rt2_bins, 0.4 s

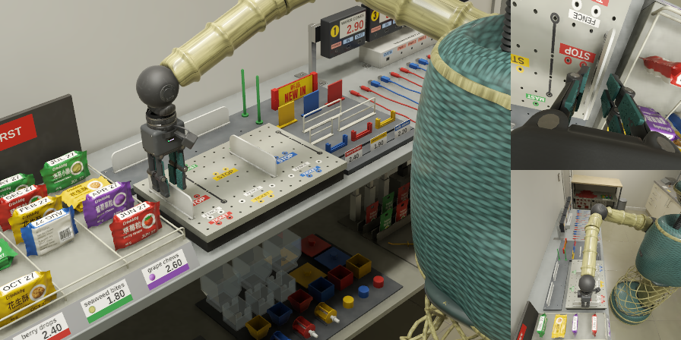R 642 329 59, 0 0 -100, 4 100 0, 32. Camera -571 1155 975, 64 -57 -52, -68 -73 -4

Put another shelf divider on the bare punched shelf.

0 151 119 175 129 128 92 182
